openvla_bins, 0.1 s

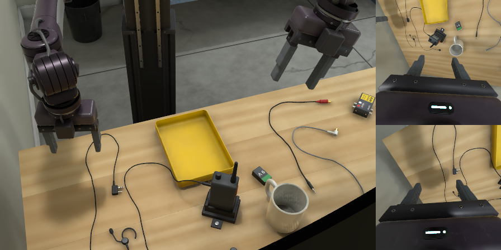R -242 45 903, -2 66 75, 100 -3 5, 83. L 195 -87 763, -33 74 59, 94 18 31, 64. Base. Camera 1668, 2 -66 -75

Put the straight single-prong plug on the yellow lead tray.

129 131 132 128 128 128 99 127 129 133 123 118 136 75 128 128 128
